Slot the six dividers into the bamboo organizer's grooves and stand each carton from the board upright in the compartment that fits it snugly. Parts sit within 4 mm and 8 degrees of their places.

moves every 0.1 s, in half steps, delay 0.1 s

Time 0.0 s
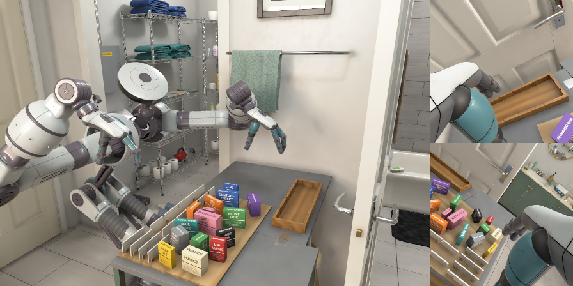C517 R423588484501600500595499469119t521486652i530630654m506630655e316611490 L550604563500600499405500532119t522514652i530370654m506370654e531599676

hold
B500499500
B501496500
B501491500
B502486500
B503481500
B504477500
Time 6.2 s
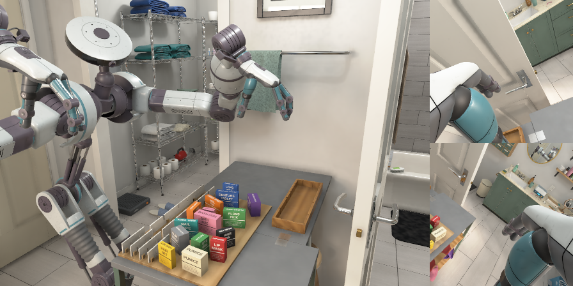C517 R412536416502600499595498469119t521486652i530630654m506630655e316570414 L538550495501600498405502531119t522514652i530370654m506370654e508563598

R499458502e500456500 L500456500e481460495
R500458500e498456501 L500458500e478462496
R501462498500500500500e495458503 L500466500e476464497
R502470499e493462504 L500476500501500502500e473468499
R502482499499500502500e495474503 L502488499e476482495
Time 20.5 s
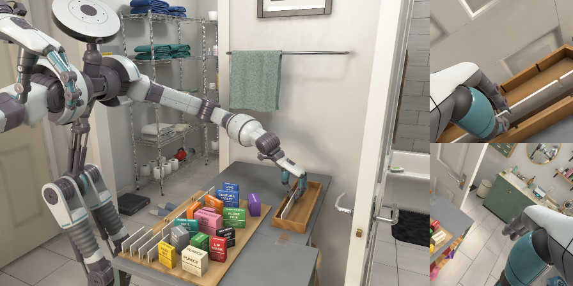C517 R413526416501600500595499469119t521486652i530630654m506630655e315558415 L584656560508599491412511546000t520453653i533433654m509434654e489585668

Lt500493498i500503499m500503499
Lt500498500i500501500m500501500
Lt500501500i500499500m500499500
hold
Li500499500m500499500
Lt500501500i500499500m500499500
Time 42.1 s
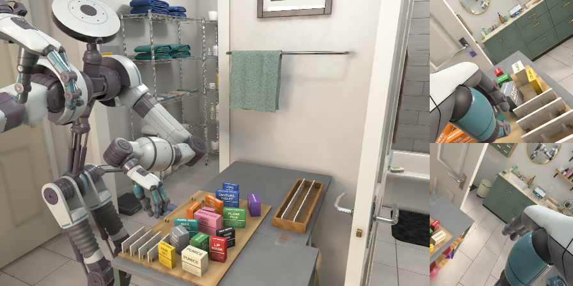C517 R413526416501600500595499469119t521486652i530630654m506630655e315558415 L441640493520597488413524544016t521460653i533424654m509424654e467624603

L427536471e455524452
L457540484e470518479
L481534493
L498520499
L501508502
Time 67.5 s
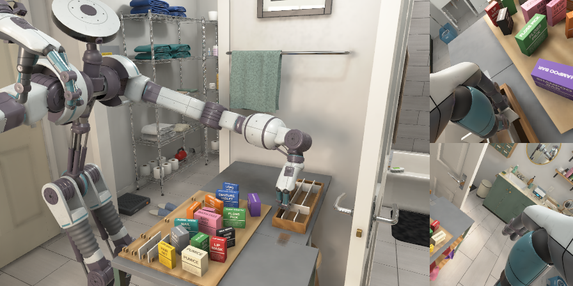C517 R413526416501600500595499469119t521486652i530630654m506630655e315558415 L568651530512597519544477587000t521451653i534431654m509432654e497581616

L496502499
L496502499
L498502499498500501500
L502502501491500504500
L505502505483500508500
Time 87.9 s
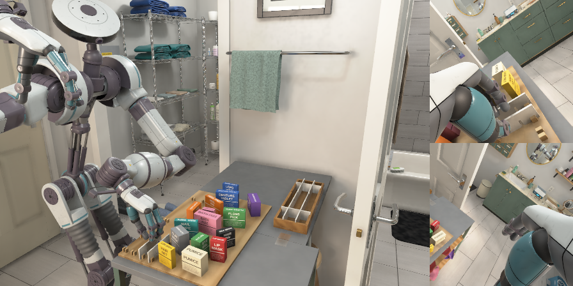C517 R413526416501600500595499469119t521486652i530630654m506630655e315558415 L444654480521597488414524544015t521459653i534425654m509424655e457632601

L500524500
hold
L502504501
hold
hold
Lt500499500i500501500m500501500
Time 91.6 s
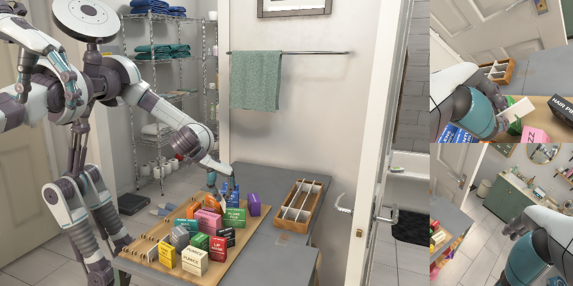C517 R413526416501600500595499469119t521486652i530630654m506630655e315558415 L511633515502600500403502475000t522453653i534433654m509433654e486605620

L584498542497470510500e517474521
L584498542495468509500e517472519
L584500542496468507500e518474517
L585500545496470507500e513480514
L585498545496470507500e507488510
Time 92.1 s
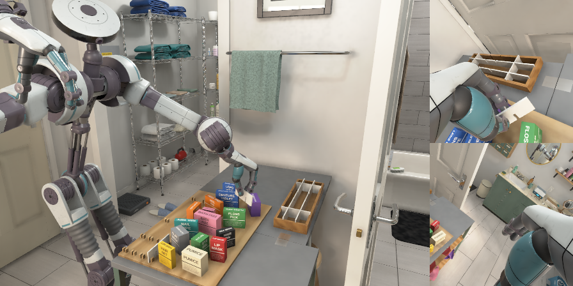C517 R413526416501600500595499469119t521486652i530630654m506630655e316558415 L530634524495600496413494452000t522453653i534433654m509433654e490598625

L585496545496470507500e507488506
L587500545494470507500e507488504
L590502548495470505500e507488504
L592500549495468505500e508484500
L596500552495468505500e509480496
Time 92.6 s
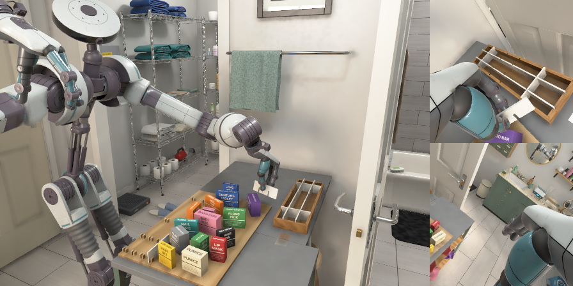C517 R413526416501600500595499469119t521486652i530630654m506630655e316558415 L555634537489599488431484429000t522453653i534433654m509433654e492595626

L600498553493470504500e510476493
L603502554493472504500e511474491
L603514554493472502500e513474485
L600524553494474500500e512474478
L583540544496480501500e506482477
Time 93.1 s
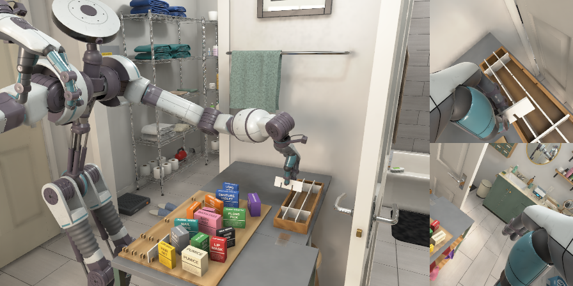C517 R413526416501600500595499469119t521486652i530630654m506630655e315558415 L581636551488597479452476415000t522453653i534433654m509433654e495588622

L562548532496486499500e502490478
L533550515
L513534506
L502518501
hold
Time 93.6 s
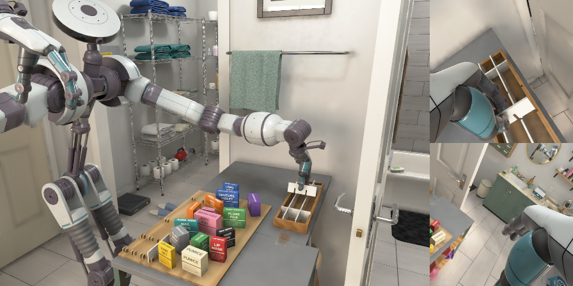C517 R413526416501600500595499469119t521486652i530630654m506630655e315558415 L589646555489597477458474413000t522453653i534433654m509433654e495588618

hold
hold
L501508498501506498500
L501512498501510496500
L500516500499510498500
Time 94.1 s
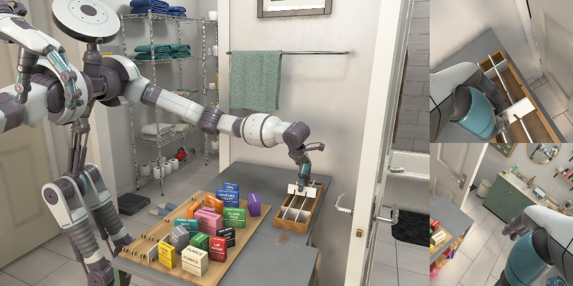C517 R413526416501600500595499469119t521486652i530630654m506630655e315558415 L589647555490597478454476414000t522453653i534433654m509433654e495588619

L502516501499506498500
L502516501
L498518499
L500514500
L502512499t502490497
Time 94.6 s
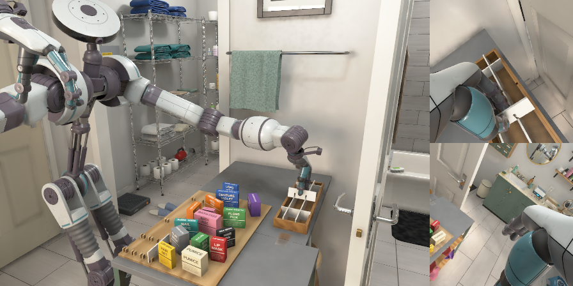C517 R413526416501600500595499469119t521486652i530630654m506630655e315558415 L589651555490597477452476416000t522453653i534433654m509433654e494590620

L500506500
L498504501499500502500
hold
L502500501500500500500
L504502501
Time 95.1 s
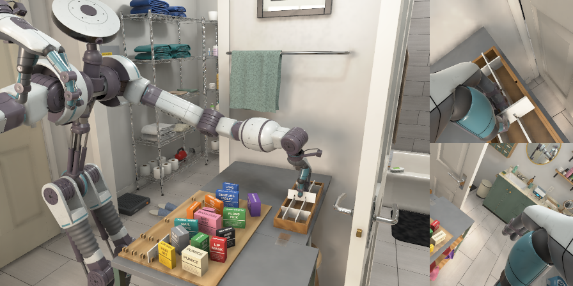C517 R413526416501600500595499469119t521486652i530630654m506630655e315558415 L589652555490597477452475416000t522453653i534432654m509433654e494591619

L503502503501502498500
L501500502504502499500
L499500502509500496500
L498500493517500492500
L494502490522500487500
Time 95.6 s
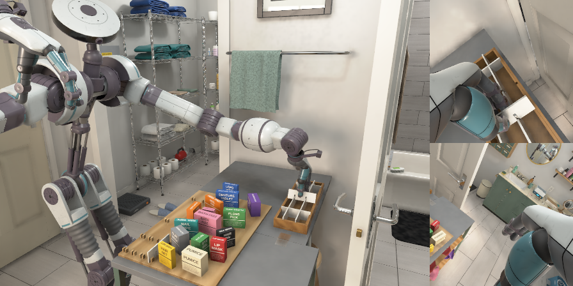C517 R413526416501600500595499469119t521486652i530630654m506630655e315558415 L590652556492598481451480415000t522453653i534432654m509433654e494590618

L494502486527500487500
L492502483529500485500
L492502483528500487500
L494502486524500488500
L498500491515500492500
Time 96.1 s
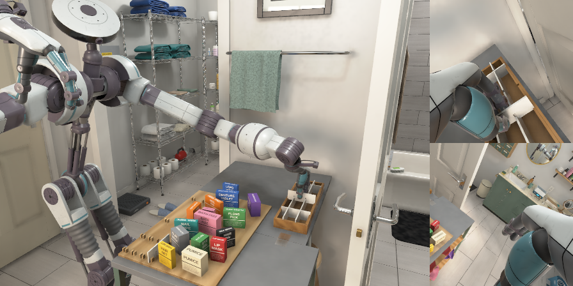C517 R413526416501600500595499469119t521486652i530630654m506630655e315558415 L588652553504600506450507414000t522453653i534432654m509433654e493590609

hold
hold
hold
L500518500
L498532499
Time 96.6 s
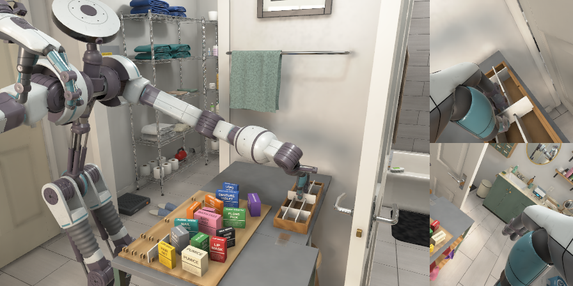C517 R413525416501600500595499469119t521486652i530630654m506630655e315558415 L588653553505599509450510414000t522453653i534432654m509434654e492590607

L498536499
L502524501e499502498
hold
L502506499498500499500
hold
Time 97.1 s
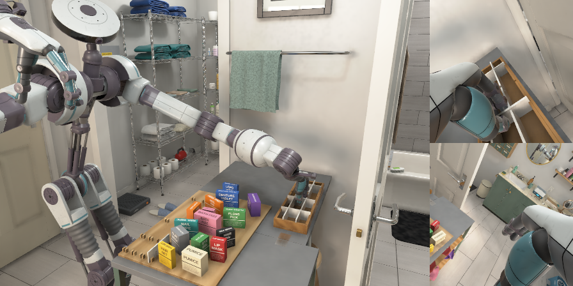C517 R412526416501600500595499469119t521486652i530630654m506630655e315558415 L588658553506599508451510414000t522453653i533433654m509434654e492591606

L502506499
L502504499
L502484499
L502462499
L502444499
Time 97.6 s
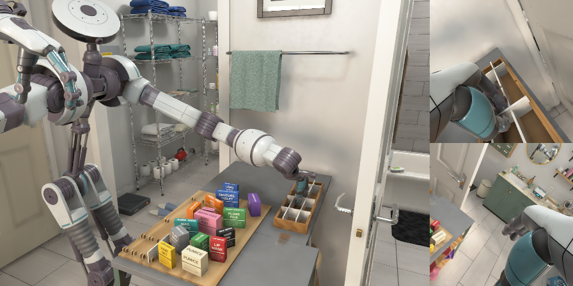C517 R413526416501600500595499469119t521486652i530630654m506630655e316558415 L588655553506599508451510414000t522453653i534432654m509434654e492591608

L500444500
L499464502497500503500t501489497i499504499m499504499
L501484502494500507500
L505496505487500509500
L506498508480500511500
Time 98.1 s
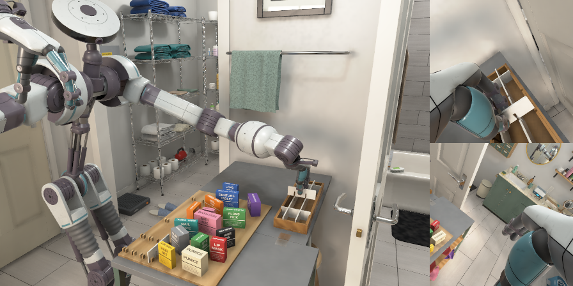C517 R413526416501600500595499469119t521486652i530630654m506630655e315558415 L588647553502600503450504413000t522452653i534432655m509433655e494588611

L507502512475500516500
L507504512474500518500
L507506512475500516500e506496524
L505506512479500515500
L506506508485500510500
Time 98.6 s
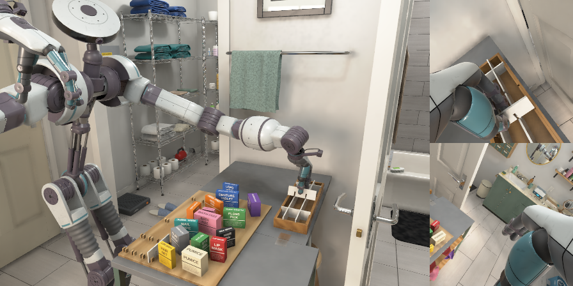C517 R413526416501600500595499469119t521486652i530630654m506630655e315558415 L590648555488597481452478415000t522452653i534432655m509433655e495588617

L503506505490500507500
hold
hold
L500500500498500499500
L500500500t500490497i499506498
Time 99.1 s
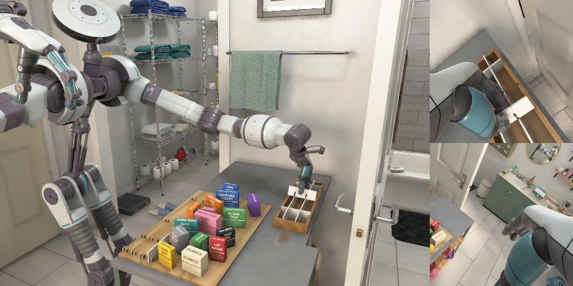C517 R413526416501600500595499469119t521486652i530630654m506630655e315558415 L590648555486597478452474416000t522452653i534432655m509433655e495588618

hold
hold
L499502498502502494500
L495506496501502490500
L494512498500502492500
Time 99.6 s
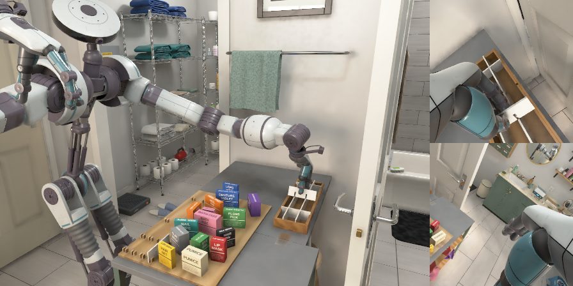C517 R413526416501600500595499469119t521486652i530630654m506630655e315558415 L589649555490597478450476417000t522453653i534432655m509433655e494589619

L498512501
L500512500
L501512498
L501508498
L498504501
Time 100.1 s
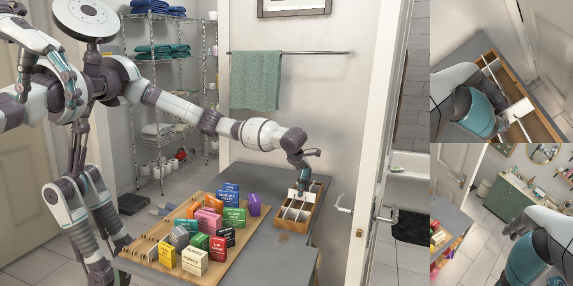C517 R413526416501600500595499469119t521486652i530630654m506630655e315558415 L589651555491597478450476417000t522453653i534432655m509433655e494591620

hold
L501504502
L504502501
L504502501501500498500
L502502501505500497500
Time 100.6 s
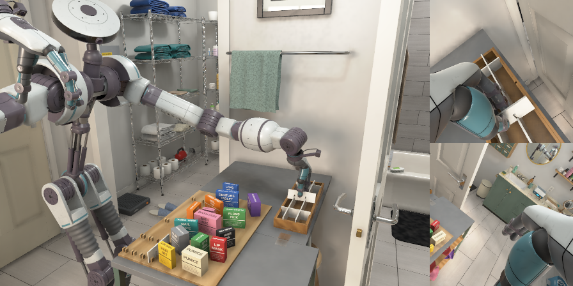C517 R413526416501600500595499469119t521486652i530630654m506630655e315558415 L590652555491597478450477417000t522453653i534432655m509433655e494591620

L500502500509500496500
L497500495516500494500
L496502493522500489500
L494502486527500485500
L492502483530500483500
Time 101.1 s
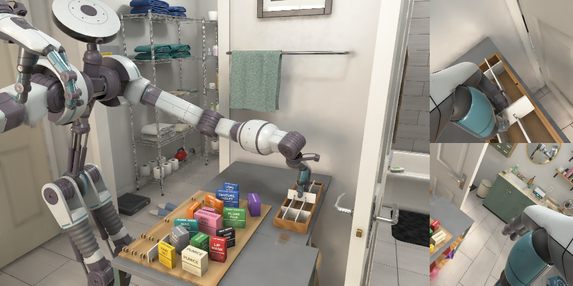C517 R413526416501600500595499469119t521486652i530630654m506630655e315558415 L589652554500600495449496414000t522453653i534432655m509433655e493591615

L492504483529500485500
L496502486524500488500
L498500491514500494500
L499500498
hold
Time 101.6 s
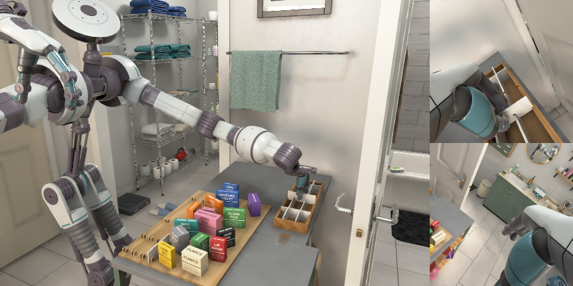C517 R413526416501600500595499469119t521486652i530630654m506630655e316558415 L588652553506599509449511414000t522453653i534432655m509433655e493590608

hold
hold
hold
L500518500
L500532500
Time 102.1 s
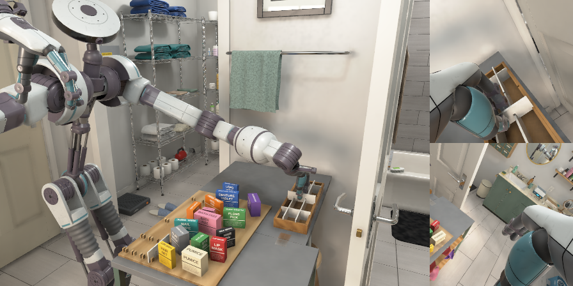C517 R413526416501600500595499469119t521486652i530630654m506630655e315558415 L588655553506599509449511414000t522453653i534432655m509433655e492590608

L500536500e496506493
L502522499
L502512501
hold
hold
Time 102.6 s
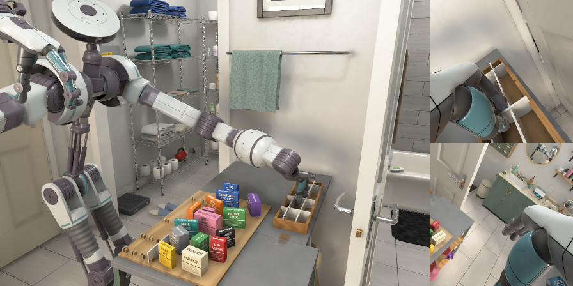C517 R412526416501600500595499469119t521486652i530630654m506630655e315558415 L588658553507599509450511414000t522453653i533432655m509433655e492591607

L502508499
hold
L502504499
L502484499
L502462499
L502444499
L500440500
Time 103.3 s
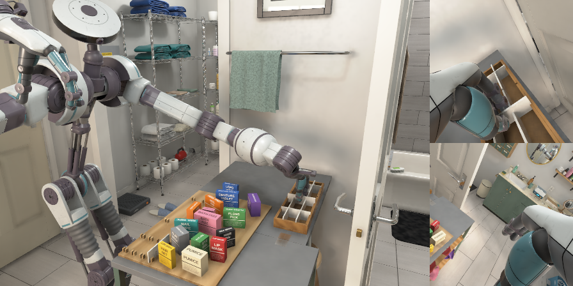C517 R413525416501600500595499469119t521486652i530630654m506630655e316558415 L589650552506599509449511414000t522453653i534432655m509433655e493590608

L499462502497502503500
L501484502494500507500
L505496505487500511500
L506498508482500514500
L509502513477500516500
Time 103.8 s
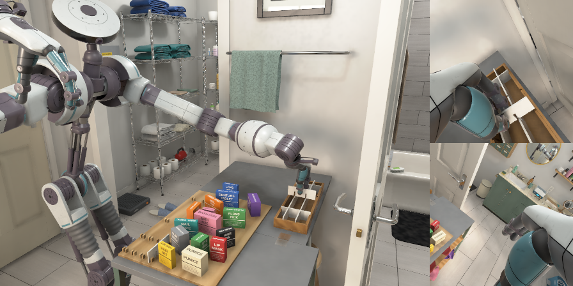C517 R413526416501600500595499469119t521486652i530630654m506630655e316558415 L589647553500600501449501414000t522453653i534432655m509433655e494588612

L507506512474500518500
L505506512474500518500e506496524
L505508512477500514500
L506506508485500510500
L503506505490500507500
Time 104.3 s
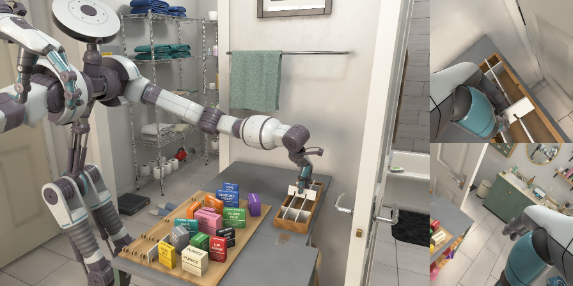C517 R413526416501600500595499469119t521486652i530630654m506630655e316558415 L590648555487597482450477416000t522453653i534432655m509433655e495588617

hold
hold
hold
hold
L498502499497496495500
L498506499496494491500
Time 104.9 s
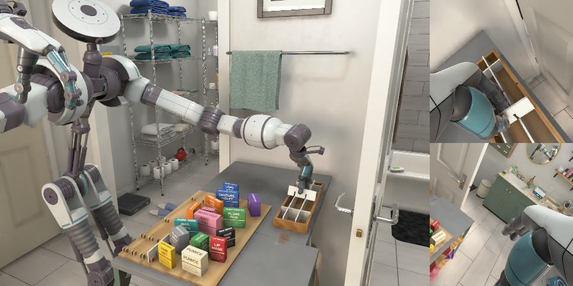C517 R413526416501600500595499469119t521486652i530630654m506630655e315558415 L590648555485597479451475417000t522453653i534432655m509433655e495588618

L498512501498494493500
L500512500
L500514500
L498512499
L500508500
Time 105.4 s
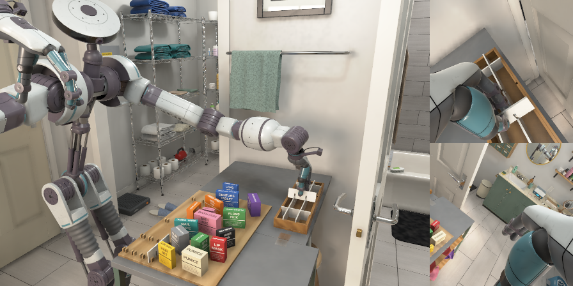C517 R413526416501600500595499469119t521486652i530630654m506630655e316558415 L590651555490597477452475416000t522453653i534432655m509433655e494591619

L502502501499500498500
L502504501
L501504502500500500500
L499502502501500502500
L499502502
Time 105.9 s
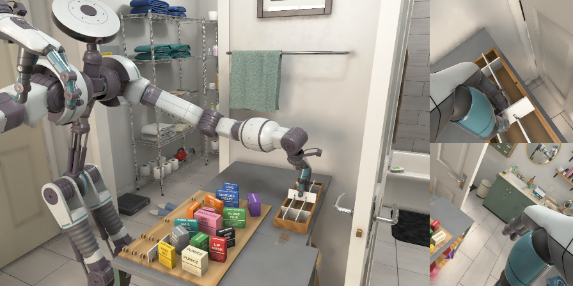C517 R413526416501600500595499469119t521486652i530630654m506630655e315558415 L590652555490597477452475416000t522453653i534432655m509433655e494591619

L502500501502500499500
L502500501508500494500
L499500496515500492500
L494500490524500488500
L494502486528500487500
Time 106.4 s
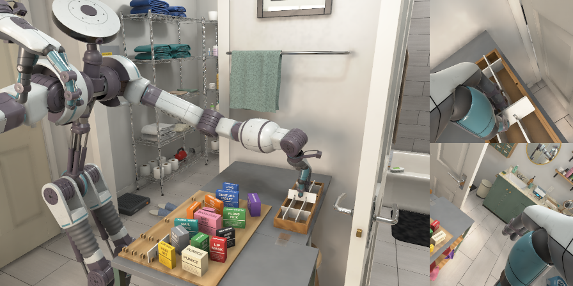C517 R413525416501600500595499469119t521486652i530630654m506630655e315558415 L590652555494599484452483414000t522453653i534432655m509433655e494590616

L492504483531502486500
L494502486528500487500
L494502486522500487500
L496500493513500491500
hold
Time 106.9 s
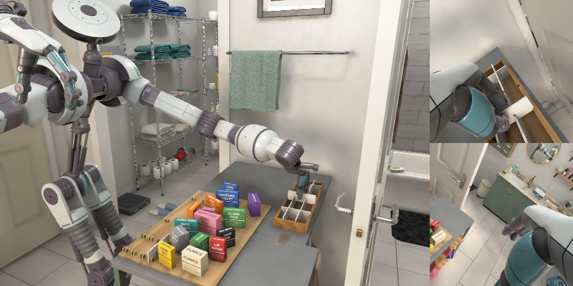C517 R413526416501600500595499469119t521486652i530630654m506630655e316558415 L589652553505600507451508413000t522453653i534432655m509433655e493590608

L500500500502500501500
hold
hold
L500518500
L500534500
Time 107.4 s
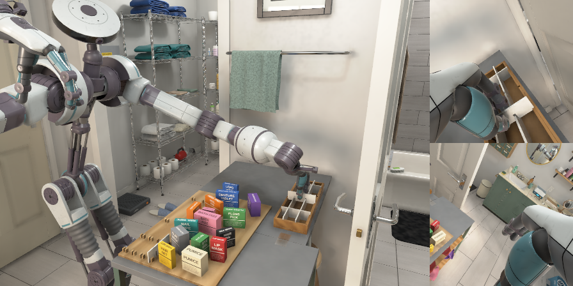C517 R413526416501600500595499469119t521486652i530630654m506630655e316558415 L588652553505600508451510413000t522453653i534432655m509433655e492590607

L500536500e496506491
L502524501
hold
hold
hold
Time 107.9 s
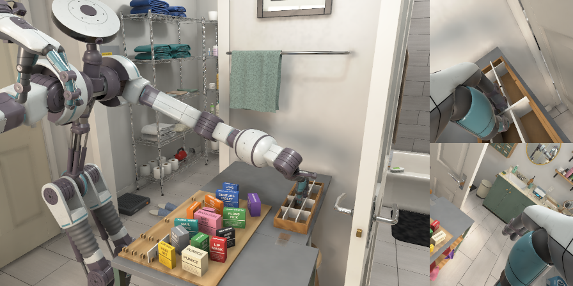C517 R412526416501600500595499469119t521486652i530630654m506630655e315558415 L588658553506599508451510413000t522453653i533433655m509433655e492591606

hold
L502502501500500500500
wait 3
Lt500494498i500502499m500503499
L502504499499502502500t500499500i500501500m500501500
L502506499t500501500i500499500m500499500
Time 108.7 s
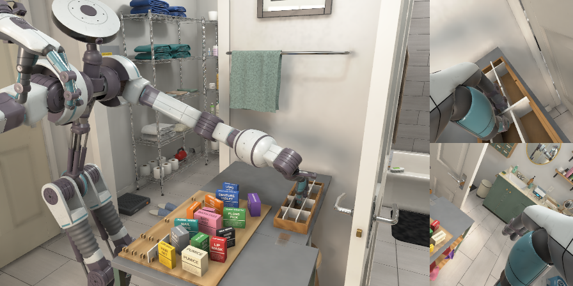C517 R412526416501600500595499469119t521486652i530630654m506630655e316558415 L588658553506599508451510413001t522454654i534432655m509433655e492591606

hold
Li500498500m500499500
Lt500501500m500498500
Lt500504500i500494500m500496500
Lt500509500i500489500m500491500
Lt500506500i501488501
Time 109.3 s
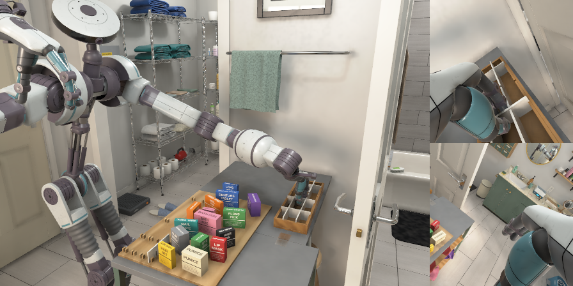C517 R412526416501600500595499469119t521486652i530630654m506630655e315558415 L588658553506599508451510413014t522461653i532427653m509425655e492591606

Lt500503500i501488501
Li502491501
hold
hold
hold
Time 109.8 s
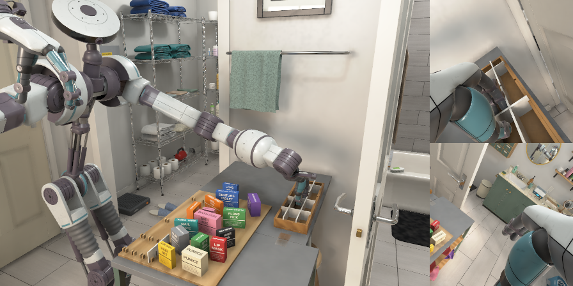C517 R412526416501600500595499469119t521486652i530630654m506630655e316558415 L588658552506599508451510413020t522462653i533421654m509423655e492591606

L504496501t500499500
L504482501i502497502
L504462501
L502432499i501500501
L490418493500502500500i500501500
L457424476502510501500i499504499
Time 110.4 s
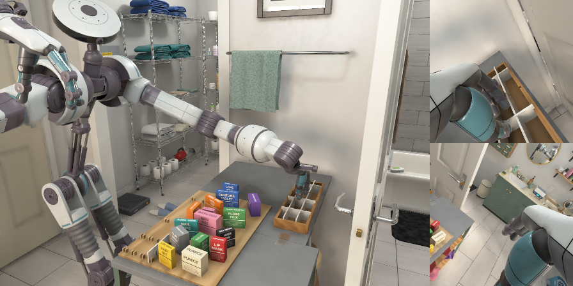C517 R413525416501600500595499469119t521486652i530630654m506630655e316558415 L588646552506600508451510414020t522461653i535419656m509423655e494588609

L426446461502516501500i499504499m500500499e504504538
L408468449502522501500
L401484445502526501500
L395498444504528501500
L398500442504530501500e491522516
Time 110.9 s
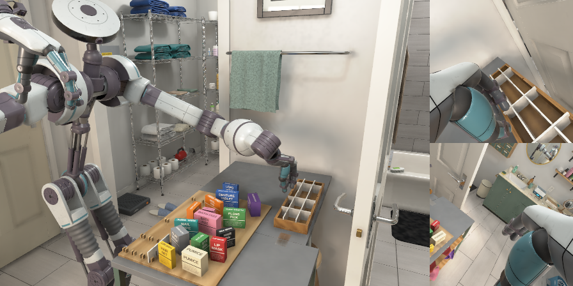C517 R413526416501600500595499469119t521486652i530630654m506630655e315558415 L563638538510599508433513427018t522461653i534422655m509423654e493593618

L398502442502532501500e492518514
L399502445502534501500e492518512
L399500447502536499500e492516508
L399502447502536499500e493514502
L401502445502536501500e492512498
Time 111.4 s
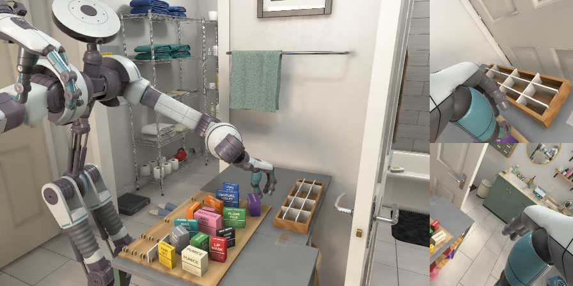C517 R413526416501600500595499469119t521486652i530630654m506630655e315558415 L538638524514599507414516451018t522461653i534422655m509423654e491597620

L405504446502536501500e493512496
L406502449501536498500e493508494
L406502449501536498500e496508493
L406502449500536500500e495508488
L408502449500534500500e496506484
